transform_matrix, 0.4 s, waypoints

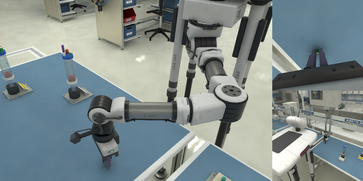R 763 -93 22, 0 0 -100, -47 -88 0, 12. Base. Camera 1116 260 642, -69 -46 -56, -56 83 1
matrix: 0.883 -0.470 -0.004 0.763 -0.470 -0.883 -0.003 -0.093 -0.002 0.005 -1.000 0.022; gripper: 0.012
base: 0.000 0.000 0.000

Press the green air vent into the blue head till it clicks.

matrix: 0.759 -0.651 -0.004 0.709 -0.651 -0.759 0.001 -0.183 -0.004 0.001 -1.000 0.119; gripper: 0.000
